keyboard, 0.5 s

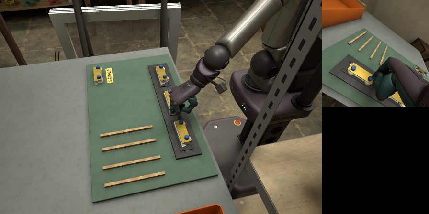R 79 662 543, 4 99 -11, -96 1 -27, 0, tips 21 44 80, 16 55 126, 6 43 75, -10 40 67, -22 38 59. Base. Camera 737, 1 75 66, 100 -1 0

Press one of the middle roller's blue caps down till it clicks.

> a16 w71 index 2 -10 -2
